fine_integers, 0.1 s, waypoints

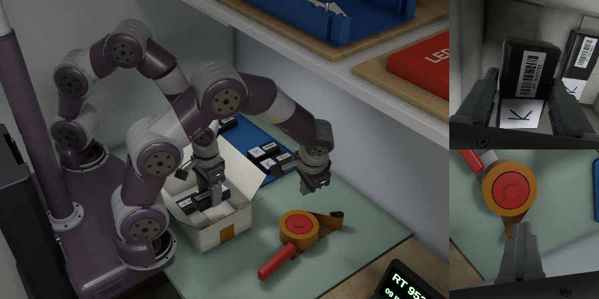R 480 -237 204, 17 25 -95, 12 95 27, 0. L 311 -38 124, 0 1 -100, 0 100 1, 57. Base. Camera -146 -864 1027, 41 67 -62, 83 -56 -4
47991,-23735,20368,2080,29578,4002,0,31141,-3776,12419,-4,31412,118,5679,0,0,0

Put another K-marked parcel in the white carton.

48023,-23758,20352,2236,29509,3949,0,31192,-3732,8240,87,31475,83,5293,-1,0,1
